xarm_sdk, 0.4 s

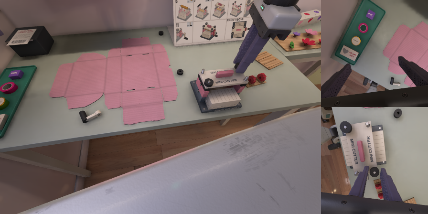R 375 -370 108, 0 0 -100, 89 -45 1, 32. L 550 300 218, 0 0 -100, 50 -87 0, 128. Base. Head -20 57. Camera 136 -23 390, 51 -18 -84, -33 -94 0
right.set_servo_cartesian([375.0, -370.3, 108.2, 179.7, 0.1, 63.2])
right.set_gripper_position(211)
left.set_servo_cartesian([549.5, 299.6, 218.4, 179.9, 0.0, 29.9])
left.set_gripper_position(850)
base.move(0.0, 0.0, 0.0)
head.move(-19.5, 57.0)

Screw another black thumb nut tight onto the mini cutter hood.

right.set_servo_cartesian([374.6, -371.3, 108.1, 179.6, 0.1, 118.4])
left.set_servo_cartesian([549.6, 299.6, 218.2, 180.0, 0.0, 29.9])
